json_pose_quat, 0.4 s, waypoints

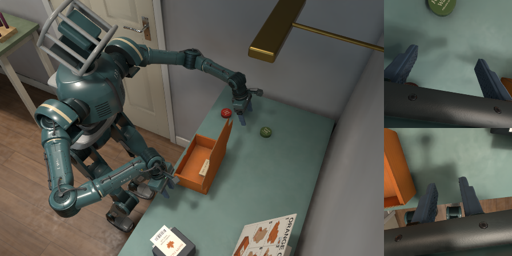R 480 -179 933, 22 3 -98, 8 -100 -1, 32. L 603 333 913, 31 1 -95, 4 -100 0, 85. Base. Camera 867 -659 2061, -31 55 -78, 89 46 -3
{"right": {"position": [0.480, -0.179, 0.933], "rotation": [0.011, -0.993, -0.037, -0.111], "gripper": 0.032}, "left": {"position": [0.603, 0.333, 0.913], "rotation": [0.003, -0.987, -0.021, -0.158], "gripper": 0.085}, "base": [0.000, 0.000, 0.000]}

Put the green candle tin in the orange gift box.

{"left": {"position": [0.688, 0.365, 0.850], "rotation": [0.002, -0.967, 0.004, -0.255]}}
